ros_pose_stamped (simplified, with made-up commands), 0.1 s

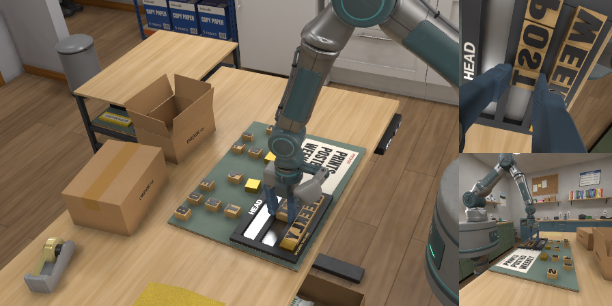R 503 -54 38, 0 0 -100, -95 30 0, 35. Base. Camera 362 856 982, 23 -75 -62, -97 -21 -10
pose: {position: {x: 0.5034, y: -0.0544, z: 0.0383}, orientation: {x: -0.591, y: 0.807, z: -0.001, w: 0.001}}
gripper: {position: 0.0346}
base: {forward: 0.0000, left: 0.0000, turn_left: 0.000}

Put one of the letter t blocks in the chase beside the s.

pose: {position: {x: 0.5025, y: -0.0566, z: 0.0384}, orientation: {x: -0.591, y: 0.806, z: -0.002, w: 0.000}}
gripper: {position: 0.0249}
base: {forward: 0.0001, left: -0.0001, turn_left: 0.000}
